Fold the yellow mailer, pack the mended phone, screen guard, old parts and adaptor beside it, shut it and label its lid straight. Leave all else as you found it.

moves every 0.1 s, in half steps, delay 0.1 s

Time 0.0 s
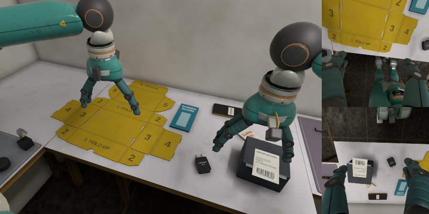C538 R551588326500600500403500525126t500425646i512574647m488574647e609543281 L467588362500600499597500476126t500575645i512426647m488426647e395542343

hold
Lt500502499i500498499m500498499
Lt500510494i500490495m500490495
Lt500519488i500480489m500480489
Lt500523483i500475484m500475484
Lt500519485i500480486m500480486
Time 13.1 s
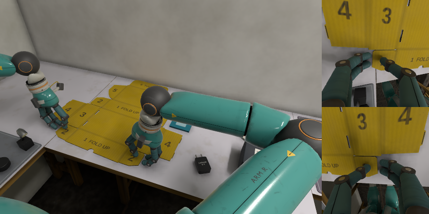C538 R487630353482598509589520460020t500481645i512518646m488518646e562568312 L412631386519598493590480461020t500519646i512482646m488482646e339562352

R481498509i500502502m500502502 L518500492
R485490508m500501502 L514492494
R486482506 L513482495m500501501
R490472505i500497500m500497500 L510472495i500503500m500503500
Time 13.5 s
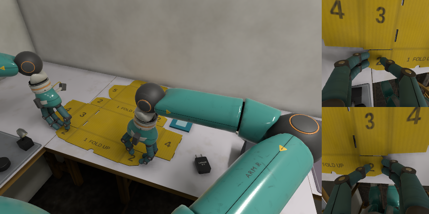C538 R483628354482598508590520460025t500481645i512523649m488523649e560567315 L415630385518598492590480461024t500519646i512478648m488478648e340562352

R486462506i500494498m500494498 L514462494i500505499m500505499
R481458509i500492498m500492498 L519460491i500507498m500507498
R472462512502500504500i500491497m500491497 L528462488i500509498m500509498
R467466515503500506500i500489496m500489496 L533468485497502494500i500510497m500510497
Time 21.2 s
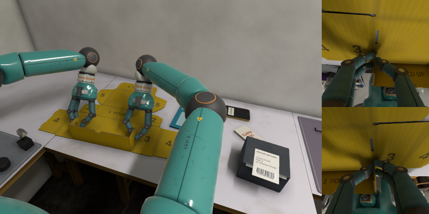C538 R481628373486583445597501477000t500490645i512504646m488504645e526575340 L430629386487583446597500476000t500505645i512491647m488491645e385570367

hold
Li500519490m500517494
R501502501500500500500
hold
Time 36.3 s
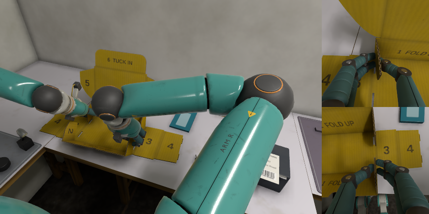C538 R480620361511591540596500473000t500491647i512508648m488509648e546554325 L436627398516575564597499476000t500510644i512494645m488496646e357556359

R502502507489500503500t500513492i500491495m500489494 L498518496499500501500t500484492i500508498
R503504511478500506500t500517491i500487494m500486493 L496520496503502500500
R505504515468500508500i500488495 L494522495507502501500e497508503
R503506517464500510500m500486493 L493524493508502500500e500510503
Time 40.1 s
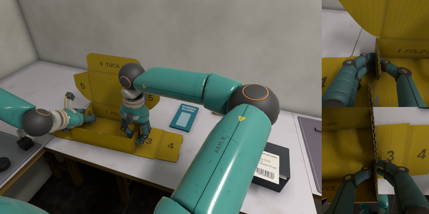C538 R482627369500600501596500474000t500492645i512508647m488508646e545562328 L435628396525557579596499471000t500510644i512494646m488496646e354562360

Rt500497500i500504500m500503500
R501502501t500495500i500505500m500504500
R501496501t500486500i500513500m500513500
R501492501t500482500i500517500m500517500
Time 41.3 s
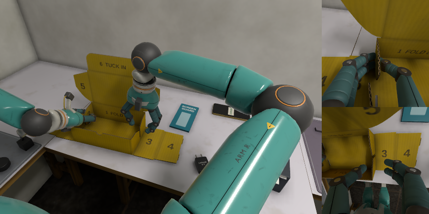C538 R490610368486598510595516474040t500471645i512528647m488528646e556557316 L435628396527557578595495471000t500509644i512495646m488495646e352563359

R593494499510500531500e574512402 L487528502508498491500
R599500499510500534500 L487528502508498491500
R596506499508500532500 L489528503508498491500
R585522500505500530500 L489528503510498493500
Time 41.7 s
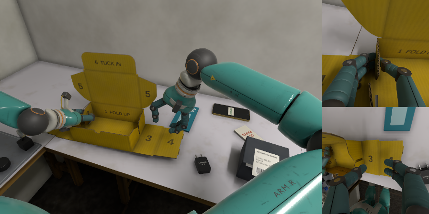C538 R510609368462591517588541476040t500471645i512528647m488528646e571561294 L434628396530557577595489471000t500509644i512495646m488495646e349563358

R568538500504498525500
R548540501502498518500 L492528503510498498500
R530532500500498511500
R513518501
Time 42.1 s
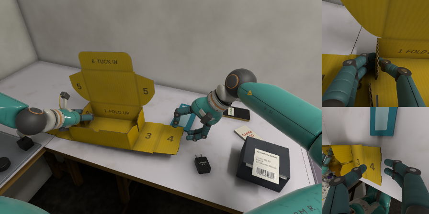C538 R521616367449584518581554478040t500471645i512528647m488528646e574564286 L434629396531556576595487471000t500509644i512495646m488495646e348564358

R503506500499500501500
hold
hold
R497510503
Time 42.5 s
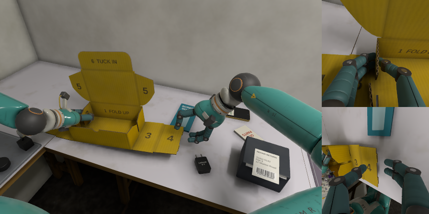C538 R521617367448584518581555478040t500471645i512528647m488528646e575564286 L434629396531556576595487471000t500509644i512495646m488495646e348564358

R493520502497500500500
R489532500
R482538502497498500500
R468530505496498499500
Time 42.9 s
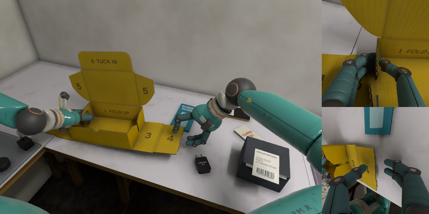C538 R519623367448584516581554477040t500471645i512528647m488528646e574566288 L434629396531556576595487471000t500509644i512495646m488495646e348564358

R457516511496500496500
R458504513497500494500 L493528502511498502500
R465496511498500493500e487492529
R475490509500502494500 L496528502513498507500
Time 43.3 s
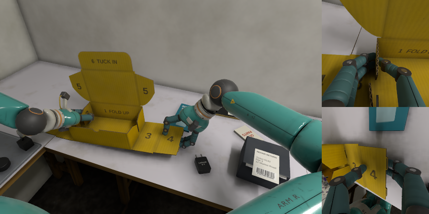C538 R511625369451586514583551476040t500471645i512528647m488528646e572567294 L434629396531557577595488471000t500509644i512495646m488495646e348564358

R478484509501502493500 L499528501513498509500
R476470508504504490500 L500528500513498512500
R471454508511506488500 L500528500513498512500
R465450508515508487500 L500528500513498509500
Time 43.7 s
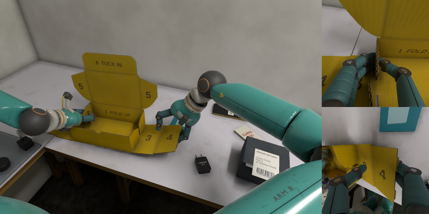C538 R506619371457589517585546475040t500471645i512529647m488528646e571565297 L434629396527557578595495471000t500509644i512495646m488495646e351563359

R459452511519512485500
R454458512522512488500i500498499 L497530500511498502500
R450462513524512489500
R448468515522510491500i500497499m500498500
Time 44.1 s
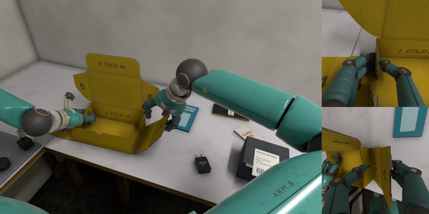C538 R496608373470588536588540475041t500471645i512529646m488529646e568559300 L435628396525557578596499471000t500509644i512495646m488495646e353563360

R447474516521510492500
R443482518517508497500i500498500e474484536
R443488518513506504500i500499500
R445496518510504510500i500501500m500498500
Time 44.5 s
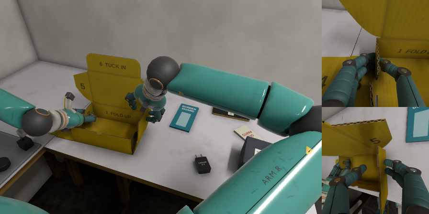C538 R484603377475583549587542475040t500471645i512527646m488529647e562556308 L435628396525557578596499471000t500509644i512495646m488495646e353563360

R451504515508502512500m500497500
R461508513506500514500
R468508511503500514500
R479506508m500491499
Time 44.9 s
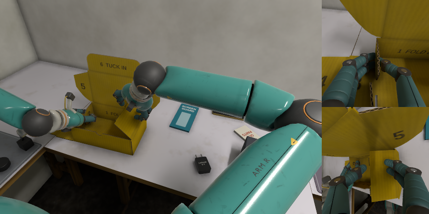C538 R475604380468578554583550476041t500471645i512528646m488531647e560558313 L435628396525557578596499471000t500509644i512495646m488495646e354563360

Rm500492499
hold
R500504503
Rt500504500i500497500m500495500
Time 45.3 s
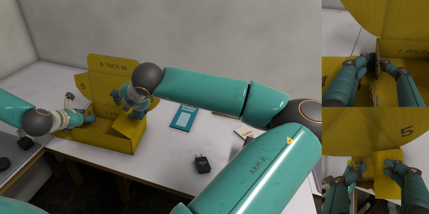C538 R474604380467578554582551476038t500471645i512528646m488525646e559559313 L435628396525557578596499471000t500509644i512495646m488495646e354563360

R501504501500500503500t500511500i500489500m500489500
R504504501502500504500t500511500m500490500
R507504501502500504500t500507500i500490500m500496500
R508504500502500507500t500505500i500496500m500497500
R510506498502500510500t500501500i500501500m500500501
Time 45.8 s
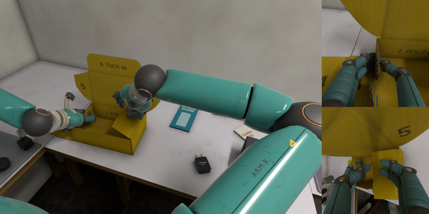C538 R475604380465576554581554476018t500482645i512517646m488516646e562560311 L435628396525557578596499471000t500509644i512495646m488495646e354563360

R513508498503500508500t500505498i500498499m500497499
R514508499502500507500t500509497i500494498m500494499
R513506498500500506500t500511496i500491498m500493498
R508506500497500494500i500493498
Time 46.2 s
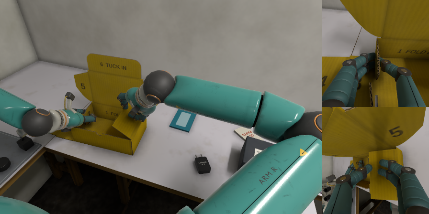C538 R478605379461573556577559477007t500488643i512514645m488510644e565561306 L435628396525557578596499471000t500509644i512495646m488495646e354563360

R506508500494500480500t500494503i500502502m500507503
R503510503490500466500m500511504e463474540
R502510504489500457500m500513504
R500506503489500459500m500511504
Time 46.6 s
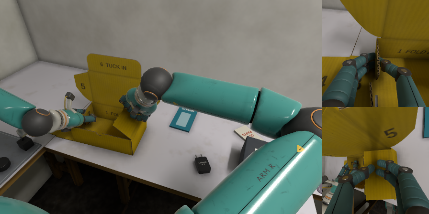C538 R480607378474582551587543475009t500486645i512514646m488511645e559557313 L435628396525557578596499471000t500509644i512495646m488495646e354563360

R501506501490502469500m500507502
R501506501495502482500t500499500m500499500
R500504503m500496499
hold
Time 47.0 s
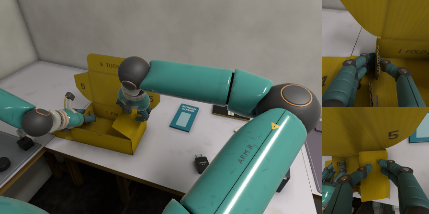C538 R480608378491588547593524472015t500484646i512515647m488519648e553555319 L435628396525557578596499471000t500509644i512495646m488495646e354563360

hold
hold
R503502503t500490500i500509500m500507499
R507504501t500481500i500516500m500515500
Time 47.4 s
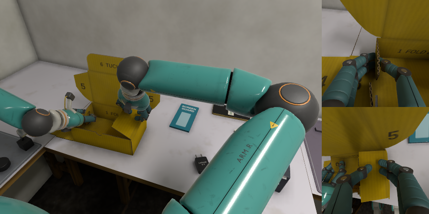C538 R480608378491588547593524472014t500484645i512515647m488515647e553555319 L435628396525557578596499471000t500509644i512495646m488495646e354563360

R511506497503500500500t500479500m500514500
R514508497506500500500t500481499
R517512497506502503500t500487499i500504500
R517514497507502510500
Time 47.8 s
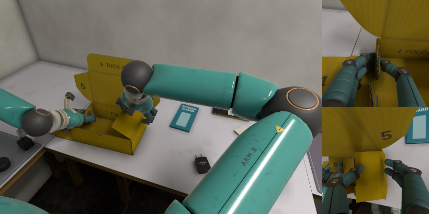C538 R484609377491586550593526473050t500462644i512530647m488529647e556556316 L435628396525557578596499471000t500509644i512495646m488495646e354563360

R513520498512502525500t500497500
R508526500518502533500t500502501
R501534501520506513500t500505501
R492540503518508489500t500507501e484516526
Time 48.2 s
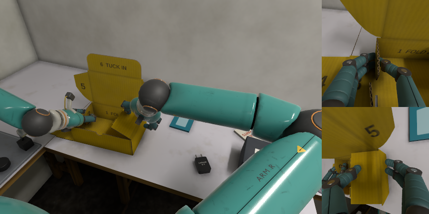C538 R485614377480577561587543475053t500459645i512530647m488530647e564562308 L435628396525557578596499471000t500509644i512495646m488495646e354563360

R483542506516508471500t500508501
R488542508514510461500t500508501
R490540507507508463500t500507501
R493532507503504470500t500505500
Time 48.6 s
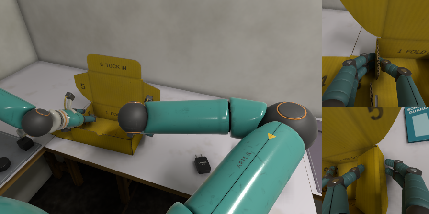C538 R483622378501572569593525473045t500468646i512530647m488530647e554565321 L435628396525557578596499471000t500509644i512495646m488495646e354563360

R499520504
R503510503498502493500
hold
hold
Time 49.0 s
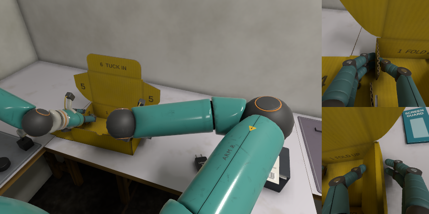C538 R483624378507572569594518472043t500470646i512530647m488530647e551566325 L435628396525557578596499471000t500509644i512495646m488495646e354563360

R502504504i500495500m500495500
R503504506m500494500
Rt500501500i500495500
R504502504500500500500t500499500i500495500m500494500
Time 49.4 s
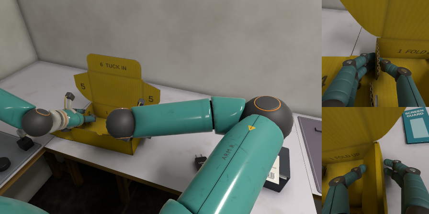C538 R483624378507572569594518472038t500470645i512526647m488526647e551566325 L435628396525557578596499471000t500509644i512495646m488495646e354563360

R504502504501500499500i500495500m500499500
R507504504i500495500
R507504501501500501500i500495500
R507504501502502504500i500495500
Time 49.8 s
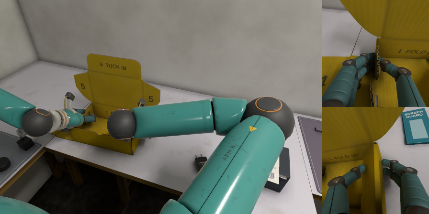C538 R484624378506571570595518473037t500468646i512520647m488524647e552566324 L435628396525557578596499471000t500509644i512495646m488495646e354563360

R507502501503502511500t500501500i500495500
R507500501506500520500t500501500i500495500
R510502501508500524500i500494500
R508502500507500525500t500507498i500496498m500495498e533508465
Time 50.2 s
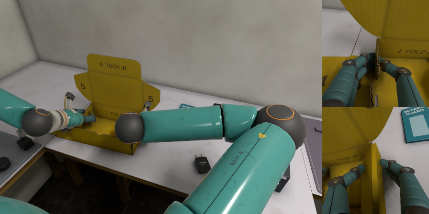C538 R485624378500569573592529473037t500467646i512517647m488525647e555568320 L435628396525557578596499471000t500509644i512495646m488495646e354563360

R507500501505500521500t500519495i500490496m500487496
R504500501503500514500t500529490i500485492m500480493
R503500500502500507500t500527490i500484492m500482493
Rt500522492i500483493m500482494
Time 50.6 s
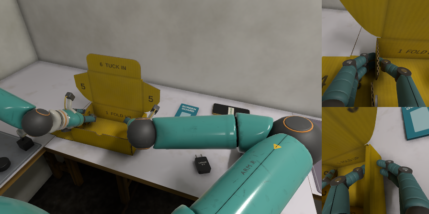C538 R486624378491566575587541474008t500484641i512506642m488514643e561569314 L435628396525557578596499470000t500509644i512495646m488495646e354563360

R496500502t500513495i500486495m500482494
hold
Rt500515494i500486495m500482493
Rt500516494m500482493
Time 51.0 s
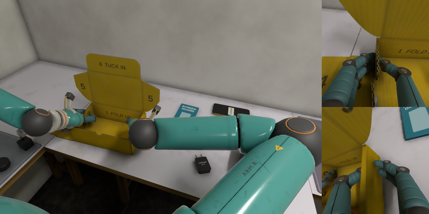C538 R487625378492566575587541474007t500484642i512504643m488512644e562569314 L435628396525557578595498470000t500509644i512495646m488495646e353563360

R493498502500498497500t500517493i500486494m500482492
R492500503501498490500m500481492
R492502503499500480500
R490502502499500472500
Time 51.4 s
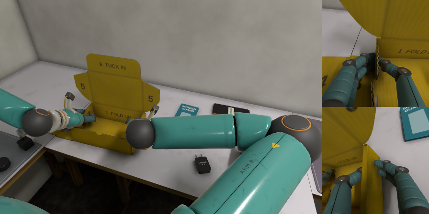C538 R486625378497567575590533473006t500485643i512505644m488511644e559569317 L435628396525557578596499470000t500509644i512495646m488495646e353563360

R489504503497500465500
R489506503497500459500e441486554
R487506502497500456500t500514493i500483491m500484492e435486555
R487508502497498459500e435492549
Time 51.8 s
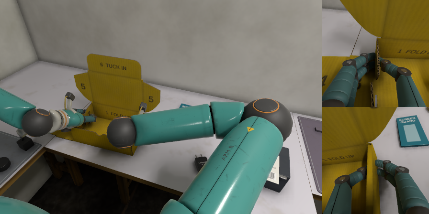C538 R486625378518566573596506472004t500486642i512507645m488508644e547567327 L435628396525557578596499471000t500509644i512495646m488495646e354563360

R489510500496498466500e445496539
R490510502498498473500t500512495i500480490m500486493e454496529
R492510500498498485500
Ri500478489
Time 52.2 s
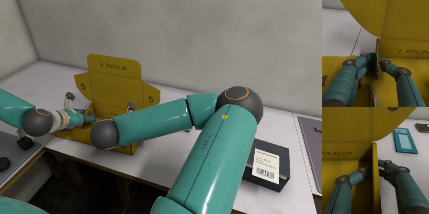C538 R486625378530561573595487471003t500487641i512508646m488507644e539565333 L435628396525557578596499471000t500509644i512495646m488495646e354563360

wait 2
R493510502t500507498i500485493m500491496
R493512502500498500500t500503500i500487494m500494497
R493516502504496498500t500500501i500489495m500495498
R494518503507496501500t500499501i500490496m500496498
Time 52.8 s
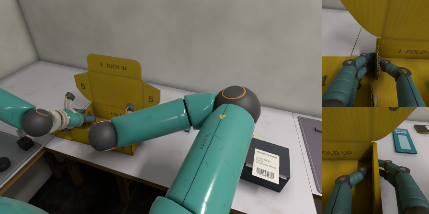C538 R486626378530560574595488471005t500486642i512509646m488507644e539566333 L435628396525557578596499471000t500509644i512495646m488495646e354563360

R496522504509496503500t500498501i500491496m500497499
R497524506510496501500t500501499i500492497m500499500
R499528504508498500500t500501499m500499500
R499530504510498498500i500492497m500499500
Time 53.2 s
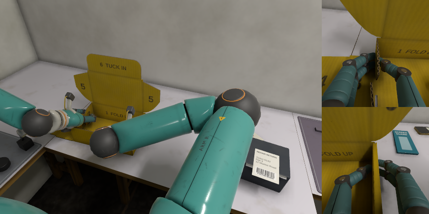C538 R486626378529557577595491471007t500485643i512509646m488509644e539568333 L435628396525557578596499471000t500509644i512495646m488495646e354563360

Rm500499500
Rt500500501
Rm500499500
R502530504i500493497
Rt500499500i500493498m500499500
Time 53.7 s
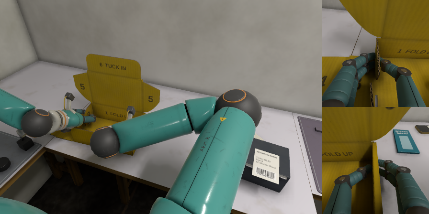C538 R485626378528557577595492471008t500485643i512510646m488510645e540568333 L435628395524557578596499471000t500509644i512495646m488495646e354563360

R502524504507498496500t500498500i500494498m500501500
R500518506503498497500t500497500
R502508507499498501500i500495498
R502500510496498504500
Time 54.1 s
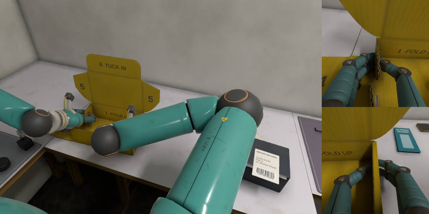C538 R485626378526561575596493472011t500482643i512510646m488511645e541567332 L435629395525557578596499471000t500509644i512495646m488495646e354563360

R502498515497498506500i500494499
R501500514499498504500i500495499
R499502510
Rm500500501
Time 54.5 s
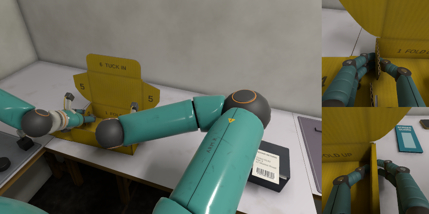C538 R486626379524564573596495472012t500481644i512509646m488511645e543566331 L435628395524557578596499471000t500509644i512494646m488495646e354563360

R500502503500500500500i500496499 L500502503500500500500
hold
hold
Rt500501500i500495498
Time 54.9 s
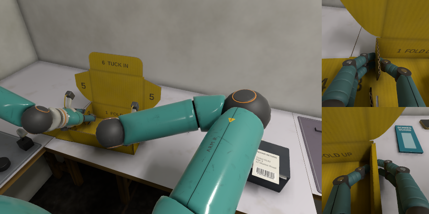C538 R486626380524564573596496472012t500481644i512509647m488511646e543566330 L435628396524559577596498471000t500509644i512495646m488496646e353562360

hold
hold
R499502504499500501500 L499518504508500500500t500484492i500512494m500514493
R499504510 L496532507516500501500t500488494i500509495m500511495
R501504514497498503500t500501500 L495538506514498499500t500491496i500507497m500509497
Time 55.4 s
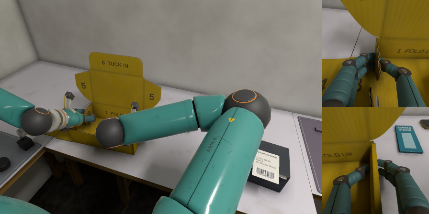C538 R486626380524564573596496472013t500481644i512510647m488511646e543566330 L435628396525557578596499470000t500510644i512494646m488496646e353563360

R502506515496498504500 L495538506511498500500t500493497i500506498m500507498
R502506513 L495538506t500494497i500505498m500506498
R502504510499500501500 Lt500495497i500504498m500505498
Lt500495498m500504499
